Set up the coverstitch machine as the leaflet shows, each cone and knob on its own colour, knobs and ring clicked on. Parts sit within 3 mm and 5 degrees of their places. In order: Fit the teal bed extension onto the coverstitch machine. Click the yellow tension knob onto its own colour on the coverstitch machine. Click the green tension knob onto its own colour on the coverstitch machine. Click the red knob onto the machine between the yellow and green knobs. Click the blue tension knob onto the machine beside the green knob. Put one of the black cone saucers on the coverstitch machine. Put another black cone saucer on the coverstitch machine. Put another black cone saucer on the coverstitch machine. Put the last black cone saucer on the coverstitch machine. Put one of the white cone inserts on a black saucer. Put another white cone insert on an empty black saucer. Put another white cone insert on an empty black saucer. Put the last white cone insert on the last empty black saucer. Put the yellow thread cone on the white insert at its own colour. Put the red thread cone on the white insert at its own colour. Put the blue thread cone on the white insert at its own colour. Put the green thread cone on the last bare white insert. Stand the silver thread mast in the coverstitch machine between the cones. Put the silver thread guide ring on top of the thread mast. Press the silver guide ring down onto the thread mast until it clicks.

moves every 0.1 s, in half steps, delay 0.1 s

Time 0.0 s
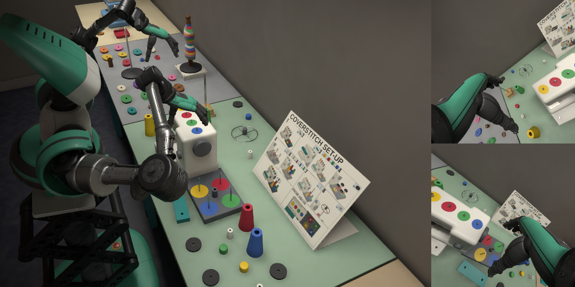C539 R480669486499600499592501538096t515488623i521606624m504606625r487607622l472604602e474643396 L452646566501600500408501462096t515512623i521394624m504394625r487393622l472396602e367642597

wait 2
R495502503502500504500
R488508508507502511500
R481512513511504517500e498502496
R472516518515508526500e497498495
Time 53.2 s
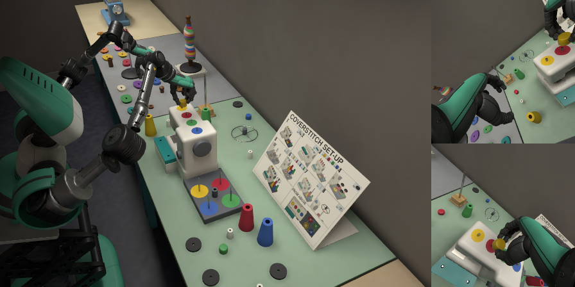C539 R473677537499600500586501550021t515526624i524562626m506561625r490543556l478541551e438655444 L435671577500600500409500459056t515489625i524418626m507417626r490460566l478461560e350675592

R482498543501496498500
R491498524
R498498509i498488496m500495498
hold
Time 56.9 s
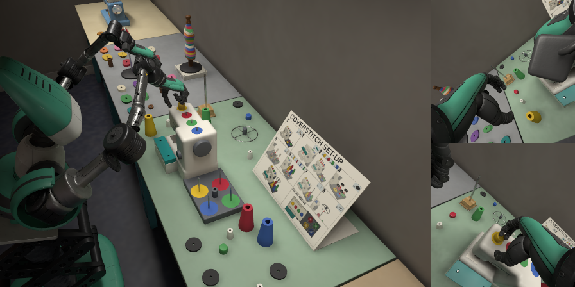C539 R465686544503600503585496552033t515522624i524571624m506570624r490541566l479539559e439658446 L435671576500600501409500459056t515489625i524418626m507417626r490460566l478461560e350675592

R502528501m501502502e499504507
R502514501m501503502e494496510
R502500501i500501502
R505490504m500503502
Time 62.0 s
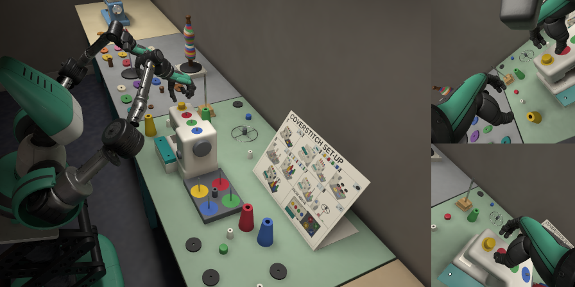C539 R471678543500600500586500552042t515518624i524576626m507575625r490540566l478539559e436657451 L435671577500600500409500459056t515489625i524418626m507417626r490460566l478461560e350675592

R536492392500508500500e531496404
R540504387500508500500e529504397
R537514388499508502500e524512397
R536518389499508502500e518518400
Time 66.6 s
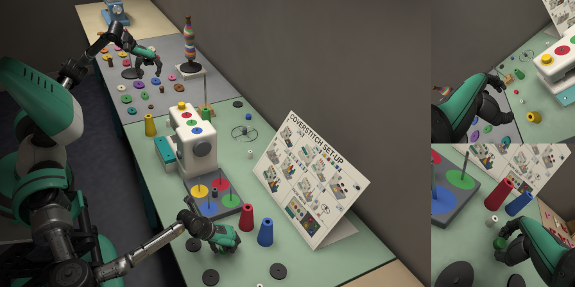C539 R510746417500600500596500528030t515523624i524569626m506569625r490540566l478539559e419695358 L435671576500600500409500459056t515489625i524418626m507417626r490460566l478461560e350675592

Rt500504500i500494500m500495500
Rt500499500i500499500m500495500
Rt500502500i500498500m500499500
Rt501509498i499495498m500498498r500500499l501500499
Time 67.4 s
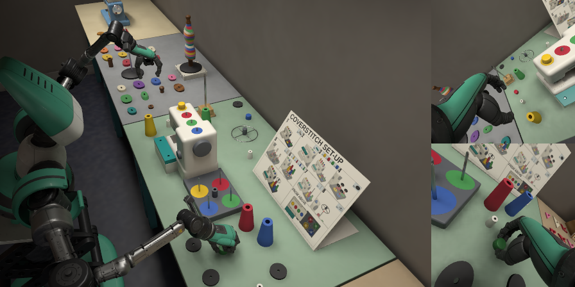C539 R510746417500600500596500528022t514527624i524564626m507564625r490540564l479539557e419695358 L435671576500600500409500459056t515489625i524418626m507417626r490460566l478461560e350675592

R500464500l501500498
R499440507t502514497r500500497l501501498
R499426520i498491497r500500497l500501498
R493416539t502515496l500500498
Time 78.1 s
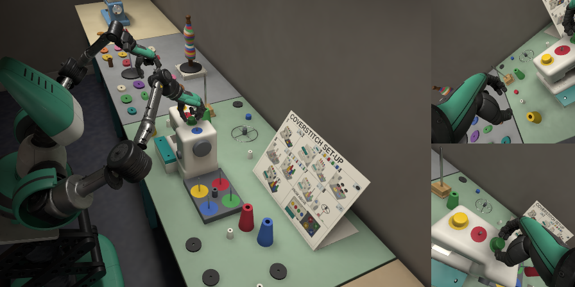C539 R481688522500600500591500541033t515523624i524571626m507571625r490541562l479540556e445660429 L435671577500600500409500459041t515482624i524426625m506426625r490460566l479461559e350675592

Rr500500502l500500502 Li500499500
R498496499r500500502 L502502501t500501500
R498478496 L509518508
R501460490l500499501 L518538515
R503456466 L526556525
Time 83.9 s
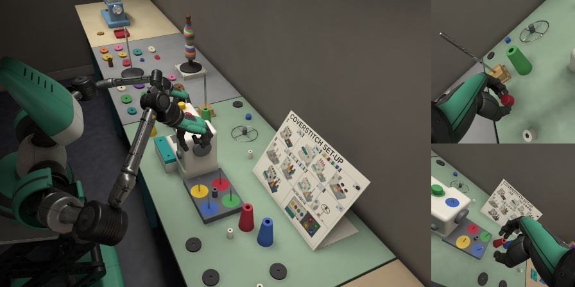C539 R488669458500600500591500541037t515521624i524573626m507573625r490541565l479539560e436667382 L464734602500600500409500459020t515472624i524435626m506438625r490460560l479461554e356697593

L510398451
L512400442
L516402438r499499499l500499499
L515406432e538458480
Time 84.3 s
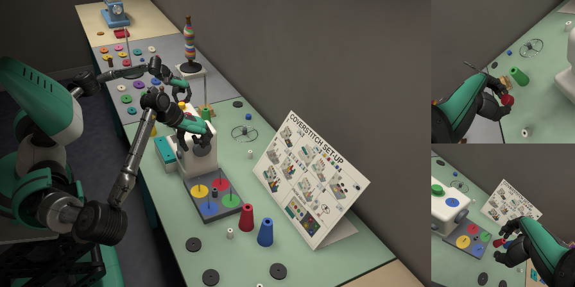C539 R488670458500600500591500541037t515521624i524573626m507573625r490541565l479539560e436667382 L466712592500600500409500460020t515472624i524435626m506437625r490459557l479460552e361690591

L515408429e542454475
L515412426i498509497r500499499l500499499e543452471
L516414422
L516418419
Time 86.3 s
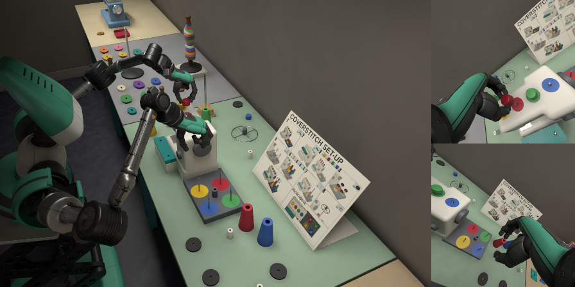C539 R488670458500600500591500541037t515521624i524573626m507573625r490541565l479539560e436667382 L476676534500600500409500459020t515472624i523435625m506437625r490457556l478458551e388666566

L497510500
L497514500
L499512502
L498512499
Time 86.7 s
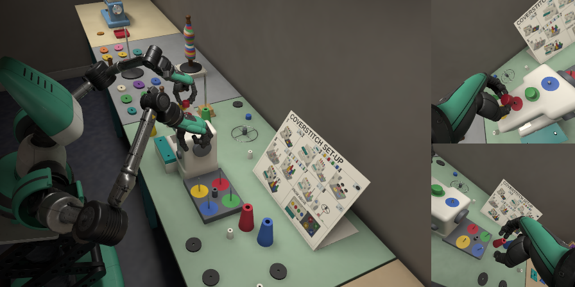C539 R488670458500600500591500541037t515521624i524573626m507573625r490541565l479539560e436667382 L476677534500600500409500459020t514472624i523435625m506437625r490457556l478458551e388667567

L498514499
L498526499
L500534500
L500530500
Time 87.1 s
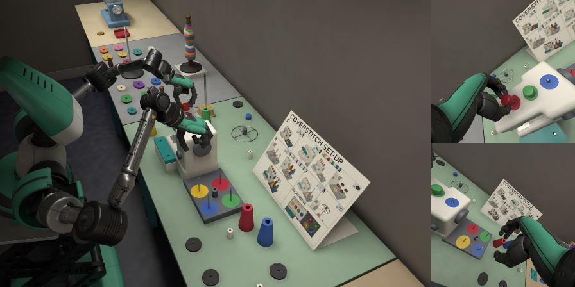C539 R488669458500600500591500541037t515521624i524573626m507573625r490541565l479539560e436667382 L475681534500600500409500459020t514472624i523435625m506437625r490457556l478458551e388669568

L499520502
L498514499
L498512499
L500508500
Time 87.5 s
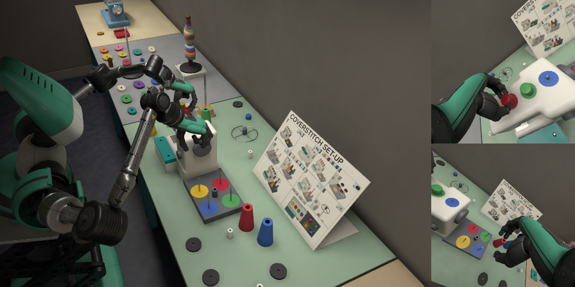C539 R488669458500600500591500541037t515521624i524573626m507573625r490541565l479539560e436667382 L475686534500600500409500459020t514472624i523435625m506437625r490457556l478458551e387672570

hold
hold
hold
L498500499t500492498i500505499m500504499
L498502499t500501500i500501500m500501500
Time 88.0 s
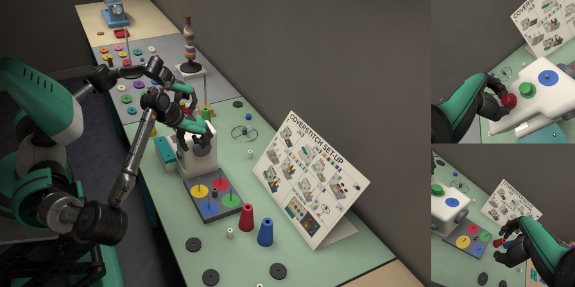C539 R488670458500600500591500541037t515521624i524573626m507573625r490541565l479539560e436667382 L475687534500600500409500459020t514472624i523435625m506437625r490457556l478458551e387672570

L500500500i500499500m500499500
L500494500t500501500i499498500m500498500
L498480499t500501500i500497500m500497500
L494470495t500502500i500497500m500497500e501482493
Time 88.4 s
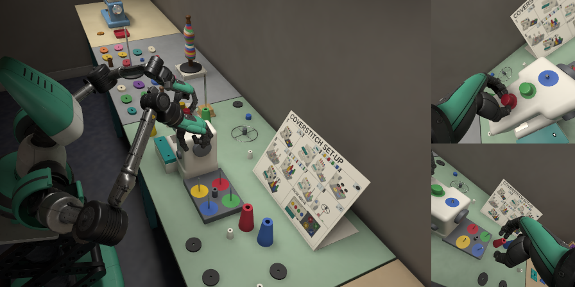C539 R488670458500600500591500541037t515521624i524573626m507573625r490541565l479539560e436667382 L476687534500600500409500459025t514474624i523433626m506435626r490457556l478458551e387672570

L476474488t500505500i500496500m500493500r500501502l501502502e492484501
L462488483t500503500i500498500r500502506l500501503e485490511
L469502487r500501505l501502506e487498512
R500498500 L487512494m501499500r500501503l500500504
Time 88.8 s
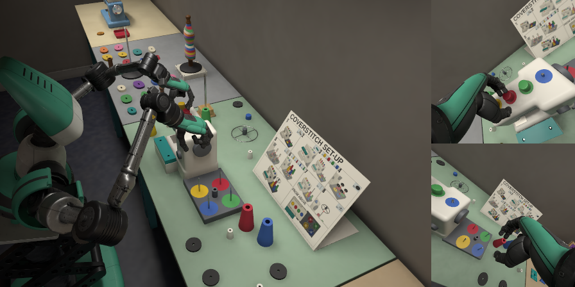C539 R488669458500600500591500541037t515521624i524573626m507573625r490541565l479539560e436667382 L471683532500600500409500459033t514477624i523429626m506429626r490459560l478459553e386670570

L497522497r500500502l500500502
L500526500t501500500r500500502l500500502
L500536500i500499500r500500502
L500544500r500500502
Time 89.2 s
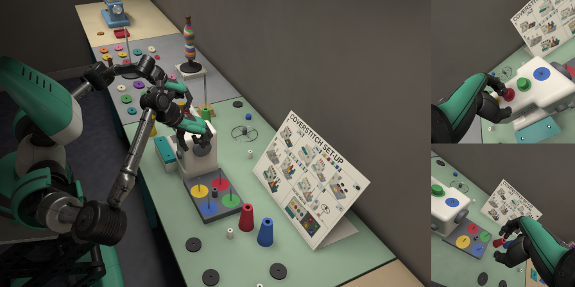C539 R488669457500600500591500541037t515521624i524573626m507573625r490541565l479539560e436667382 L470684531503600500409502459033t515477624i524429625m506428625r490459563l478460557e385670572

Lr500500502l500500501
Li500499501r500500502
L503528500
L503514500r500501501l501501501
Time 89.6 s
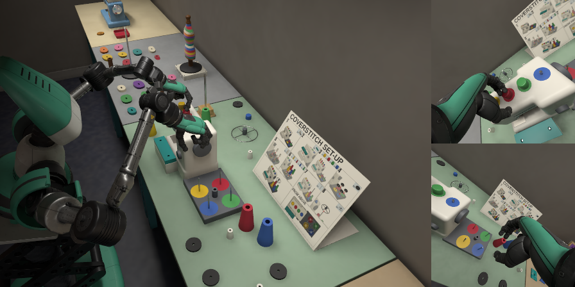C539 R487669457500600500591500541037t515521624i524573626m507573625r490541565l479539560e436667382 L470685531505600501409505459034t515477624i524429625m506428624r490459565l478460558e384671573

L503500500
L504490501
L521490510
L536494517
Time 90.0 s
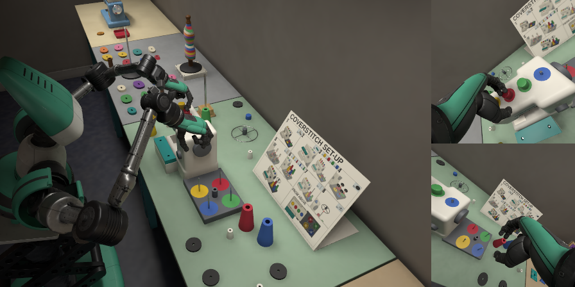C539 R488670458500600500591500541037t515521624i524573626m507573625r490541565l479539560e436667382 L471684532501600500409501459034t515477624i524428626m507429626r490460566l479461559e385670571

L531508513
L513522506
L502526501
L497524500
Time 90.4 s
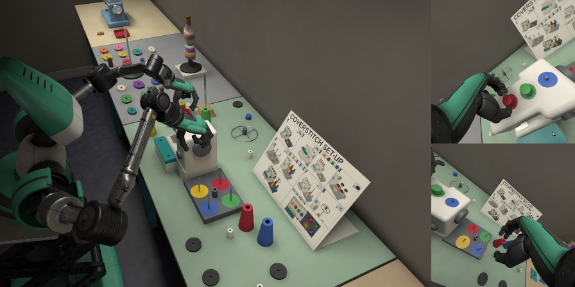C539 R488669457500600500591500541037t515521624i524573626m507573625r490541565l479539560e436667382 L475685534500600500409500460034t515477624i524428626m507428626r490460566l479461559e388671569

L498514499
hold
hold
Lt500498500i500504500m500504500
Lt500495500i500506500m500506500
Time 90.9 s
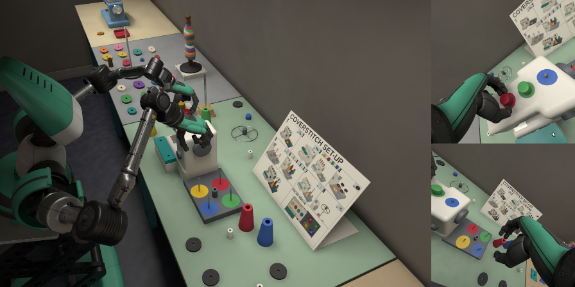C539 R488669458500600500591500541037t515521624i524573626m507573625r490541565l479539560e436667382 L475688534500600500409500459034t515477624i524428626m507429626r490460566l479461559e387673570

Li500506500m500506500
L500500500t500496500i500506499m500506499
Lt500496500i500501499m500501499
Lt500497499i500503499m500503499r500500499
Lr500499498l500500498
Lr500500497
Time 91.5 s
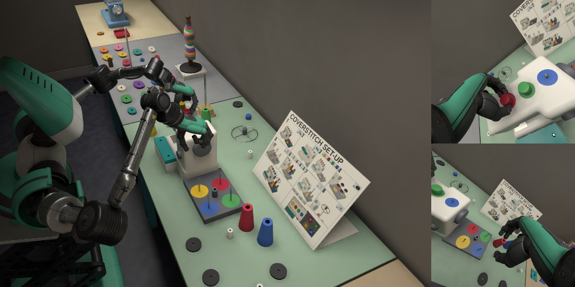C539 R488669458500600500591500541037t515521624i524573626m507573625r490541565l479539560e436667382 L475688534500600500409500459025t515473624i524433625m507434626r490460566l479461559e387673570

Lr500500497l500500498
hold
Lr500499498l500499498
hold
L498498499
L498496499e498492499
L498494499
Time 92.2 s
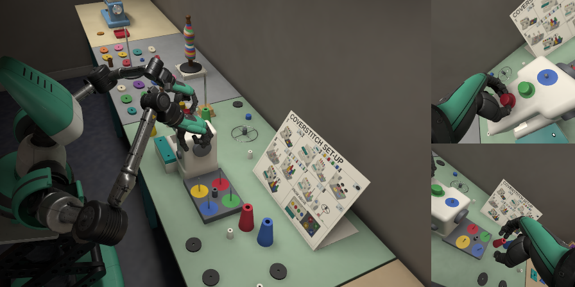C539 R488669458500600500591500541037t515521624i524573626m507573625r490541565l479539560e436667382 L475688534500600500409500459024t515473624i524433625m507434626r490459561l478460556e387673570

L498492499
L497490500
hold
Lt501498500
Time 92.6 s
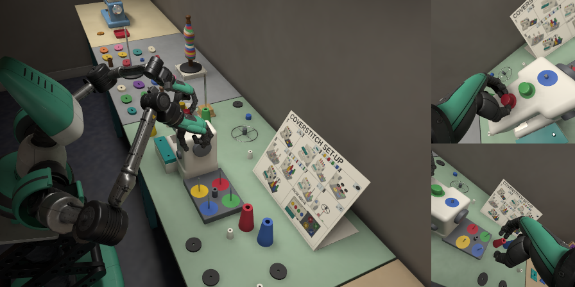C539 R488669458500600500591500541037t515521624i524573626m507573625r490541565l479539560e436667382 L475687534500600500409500459023t515473624i524434625m507435626r490459561l478460556e387672570

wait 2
Lt500499500i499501500m500501500
Lt499500500i499500500m500499500
L500498500t500501500i500499500
Lt500502500i501498500m500498500
Lt500503500i501497500m500497500
Lt500504500i500496500m500495500r500500501
Lt500508500i499493500m500491500r500500502l500500502
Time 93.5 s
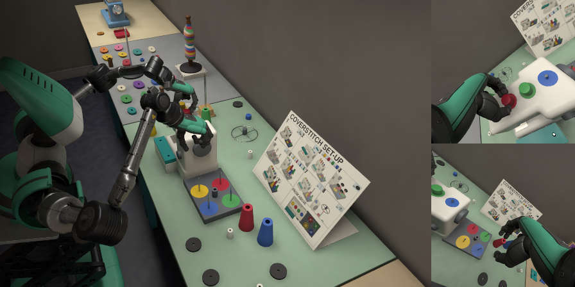C539 R488669458500600500591500541037t515521624i524573626m507573625r490541565l479539560e436667382 L475687534500600500409500459026t515474624i524432626m507433626r490459561l478460556e387671570

Lt500506500m500493500r500501503l500501503
Lr500500502
Lr500500502
Lr500500502l501500501
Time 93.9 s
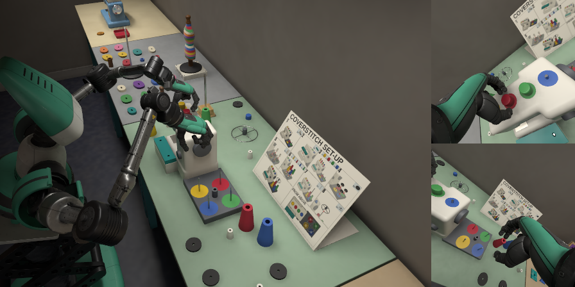C539 R488669458500600500591500541037t515521624i524573626m507573625r490541565l479539560e436667382 L475687534500600500409500459041t515481624i524425626m507424626r490459564l478461558e387671570

hold
L498488499
L498466499
L494450510500498500500
L486446532500494500500
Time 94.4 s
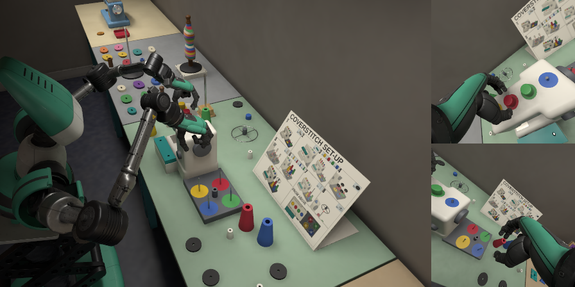C539 R488670458500600500591500541037t515521624i524573626m507573625r490541565l479539560e436667382 L475684534500600500409500459042t515481624i524425626m507424626r490460566l479461559e387670569

L475466560500490500500
L466498584500486500500e458506543
L461530596500484500500e450522557
L462546598500484500500e445530559
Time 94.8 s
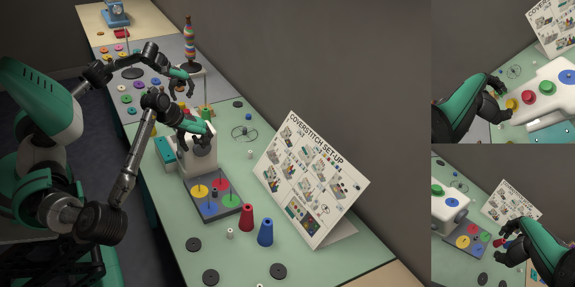C539 R488670457500600500591500541037t515521624i524573626m507573625r490541565l479539560e436667382 L470679547500600500412500452042t515481624i524425626m507424626r490460566l479461559e383669573

L464554595502484501500e446534551
L464560593502486501500e443538549
L467566589502486501500e446540543
L468570588500486500500e444540539
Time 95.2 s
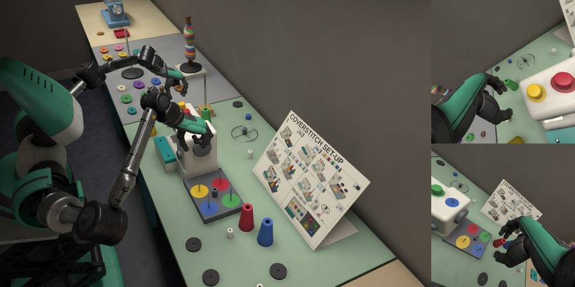C539 R488669458500600500591500541037t515521624i524573626m507573625r490541565l479539560e436667382 L464688564500600500417500444042t515481624i524425626m507424626r490460566l479461559e372675584

L471566581500486500500e451532530
L474562575500488500500
L478554563500490500500
L481548554500490500500
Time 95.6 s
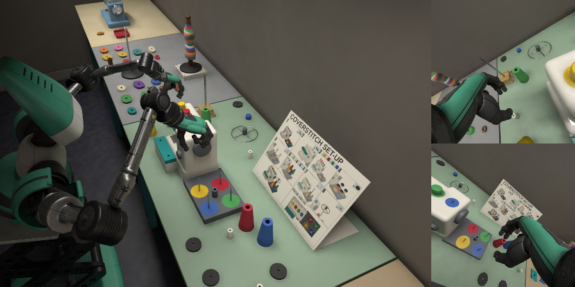C539 R488669458500600500591500541037t515521624i524573626m507573625r490541565l479539560e436667382 L457703583501600500423500436042t515481624i524425626m507424626r490460566l479461559e361683590

L488532537
L493514518
L497502503502500501500
hold
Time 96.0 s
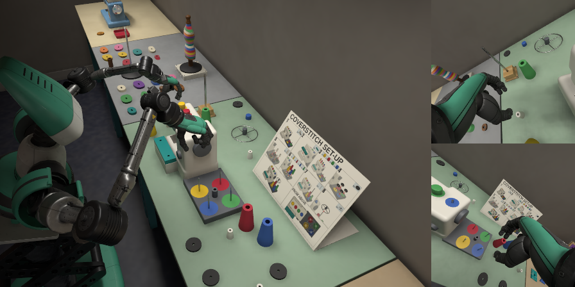C539 R488669458500600500591500541037t515521624i524573626m507573625r490541565l479539560e436667382 L455709589501600500425500434042t515481624i524425626m507424626r490460566l479461559e356686592

hold
hold
B502500499
L500498500 B506500497
B511499494
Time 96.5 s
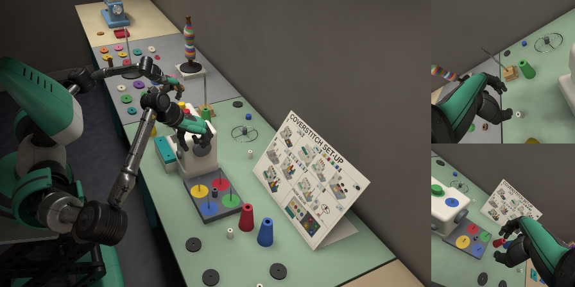C539 R488669457500600500591500541037t515521624i524573626m507573625r490541565l479539560e436667382 L456709589500600500425500434042t515481624i524425626m507424626r490460566l479461559e357686592

B516499491
B520498488
B524498486
B527498485
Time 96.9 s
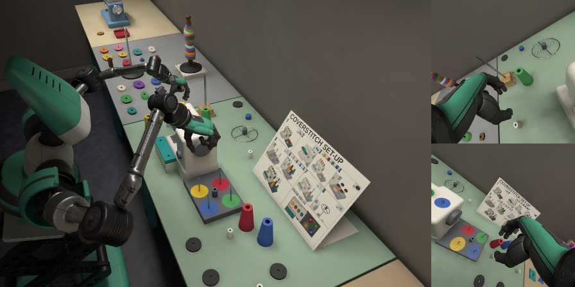C539 R493669456500600500592500539037t515521624i524573626m507573625r490541565l479539560e440667381 L464709588500600500424500435042t515481624i524425626m507424626r490460566l479461559e365686594

B531498483
B534498481
B536497479
B537497479
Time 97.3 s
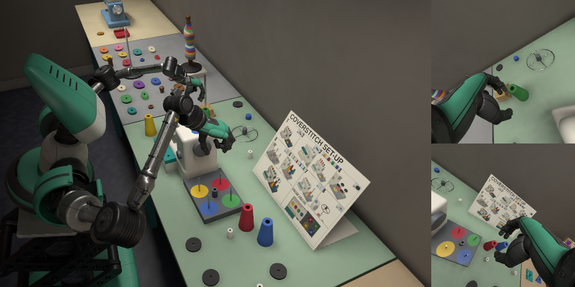C539 R506669452500600500594500533037t515521624i524573626m507573625r490541565l479539560e448667380 L484709585500600500420500440042t515481624i524425626m507424626r490460566l479461559e383686596

B538497478
B539497478
B540497477
B539497478
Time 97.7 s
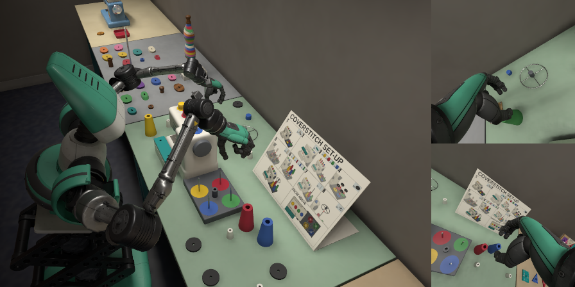C539 R520669446500600500596500528037t515521624i524573626m507573625r490541565l479539560e457667378 L506709581500600500417500445042t515481624i524425626m507424626r490460566l479461559e406686598

B538497478
B536497480
B534497481
B531497482
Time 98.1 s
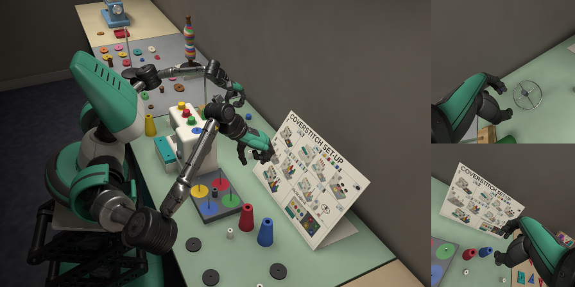C539 R534669440500600500598500522037t515521624i524573626m507573625r490541565l479539560e466667376 L528709575500600500414500450042t515481624i524425626m507424626r490460566l479461559e429686598

B528498484
B524498486
B520499489
B516499491
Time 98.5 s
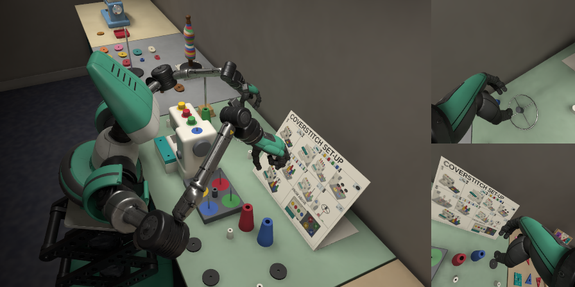C539 R543670435500600500598500517037t515521624i524573626m507573625r490541565l479539560e473667374 L543709570500600500411500454042t515481624i524425626m507424626r490460566l479461559e446686597

B512500493
B508499495
hold
hold
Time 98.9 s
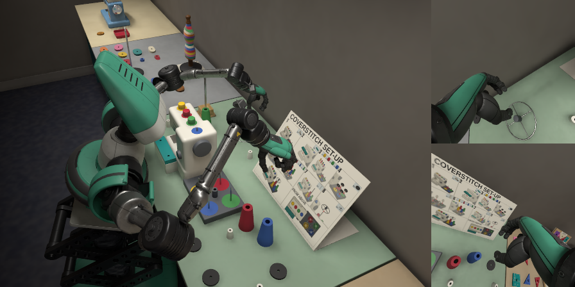C539 R546670433500600500599500516037t515521624i524573626m507573625r490541565l479539560e477667373 L549709568500600500411500455042t515481624i524425626m507424626r490460566l479461559e454686597

hold
hold
hold
hold
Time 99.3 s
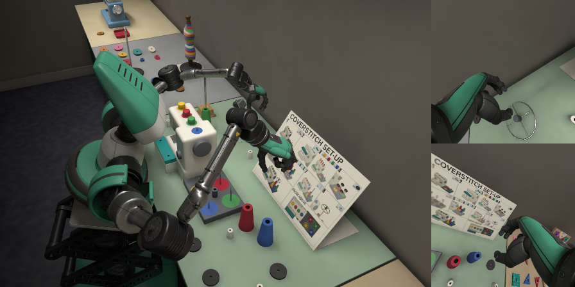C539 R546669432500600500599500516037t515521624i524573626m507573625r490541565l479539560e477667372 L549709568500600500411500455042t515481624i524425626m507424626r490460566l479461559e454686596

hold
hold
L497510519500498500500
L496522539500494500500
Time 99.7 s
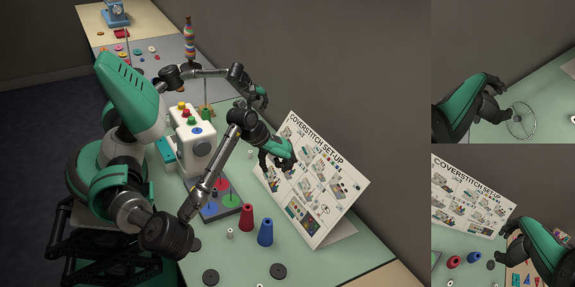C539 R546669432500600500599500516037t515521624i524573626m507573625r490541565l479539560e477667372 L549709568500600500411500455042t515481624i524425626m507424626r490460566l479461559e454686596

L494534557500490500500
L493538564500490500500
L491544576500488500500
L490550586500486500500
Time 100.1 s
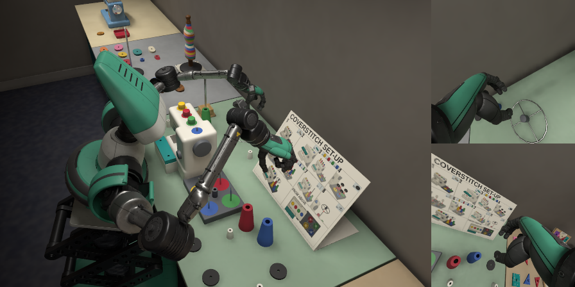C539 R546669432500600500599500516037t515521624i524573626m507573625r490541565l479539560e477667372 L548716579500600500414500450042t515481624i524425626m507424626r490460566l479461559e450689599

L489552590500486500500
L490548586500488500500
L492542574500488500500e477506509
L494534563501490498500
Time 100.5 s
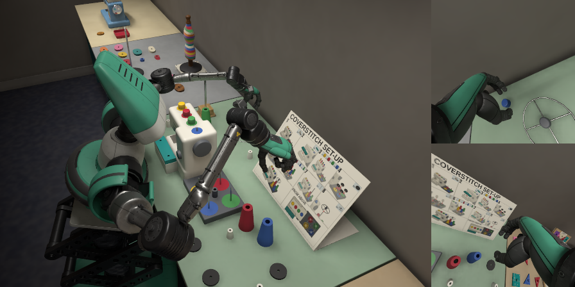C539 R546669432500600500599500516037t515521624i524573626m507573625r490541565l479539560e477667372 L546726597500600500419500442042t515481624i524425626m507424626r490460566l479461559e444693602

L496526549501492498500
L496522536500494500500
L498512521
hold
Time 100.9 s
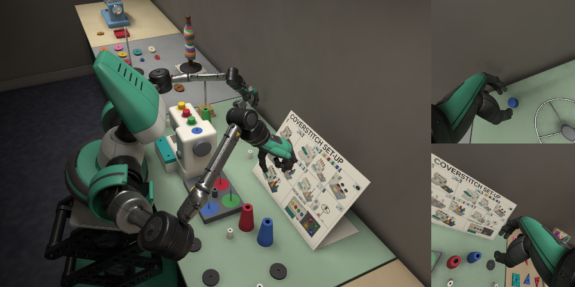C539 R546669432500600500599500516037t515521624i524573626m507573625r490541565l479539560e477667372 L546731606500600500422500438042t515481624i524425626m507424626r490460566l479461559e441694603

hold
hold
hold
L500522503
L500546506
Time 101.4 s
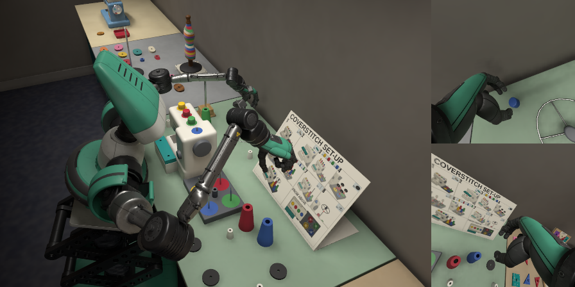C539 R546669432500600500599500516037t515521624i524573626m507573625r490541565l479539560e477667372 L545732607500600500422500437042t515481624i524425626m507424626r490460566l479461559e441694603

L499560507
L499556504
L499546502
L500532500
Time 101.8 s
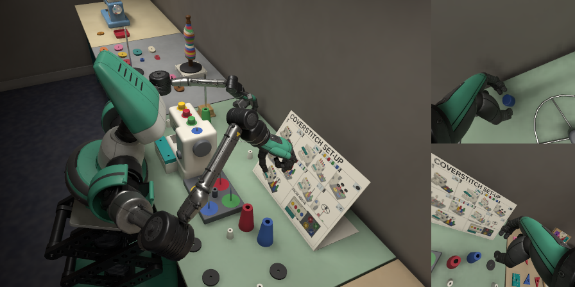C539 R546669432500600500599500516037t515521624i524573626m507573625r490541565l479539560e477667372 L545744608500600500422500437042t515481624i524425626m507424626r490460566l479461559e440697604

L500514500
hold
hold
hold
L500496500t500495500i500505500m500505500
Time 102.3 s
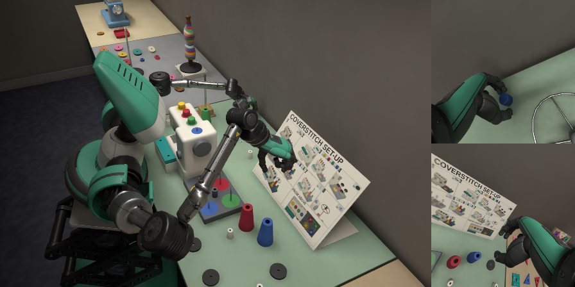C539 R546669432500600500599500516037t515521624i524573626m507573625r490541565l479539560e477667372 L546746608501600500422500437041t515481624i524425625m507425625r490460566l479461559e440698604

L500490500
L500488500i500506500m500506500
Lt500496500i500505500m500506500
Li500505500m500506500
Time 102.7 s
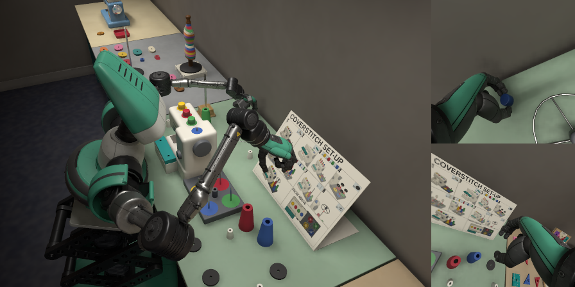C539 R546670432500600500599500516037t515521624i524573626m507573625r490541565l479539560e477667372 L546745608500600500422500437031t515477624i524430626m507430626r490460566l479461559e440697604

Lt500497500i500506500m500506500
Lt500496500i500506500m500506500
Lt500501500i500501500m500506500
Lt500497499i500502499m500502499
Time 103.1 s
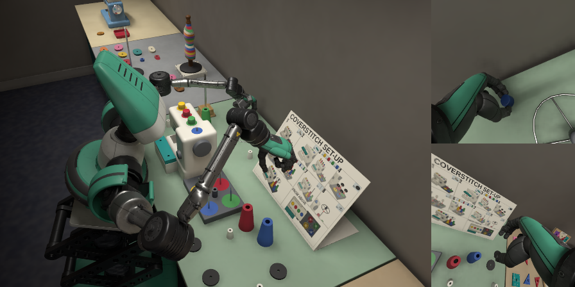C539 R546669432500600500599500516037t515521624i524573626m507573625r490541565l479539560e477667372 L546745608500600500422500437024t515475624i524435626m507436626r490460566l479461559e440697604

Lt501490498i499505499m499503498r500500498l500500499
Lt501482496i499508498m499505497r500500497l500500497
Lt501486497i499506498m500505498
Li499508498m500506498r500500497
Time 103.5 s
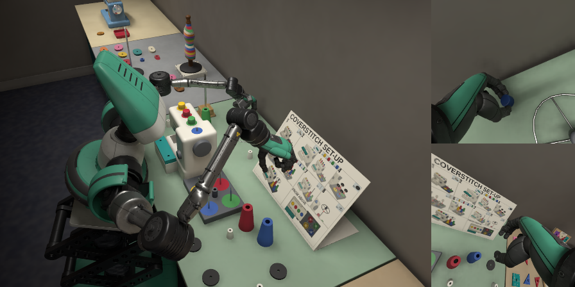C539 R546669432500600500599500516037t515521624i524573626m507573625r490541565l479539560e477667372 L545744608500600500422500438022t515474624i524436626m506438625r491460564l479461557e440697604

L500488500t502487497r500500497l501499498
L498466499i499508498l501499498
L496442492500504500500t502486497r499500497l500499498
L490428481500512500500l500500498e489478504
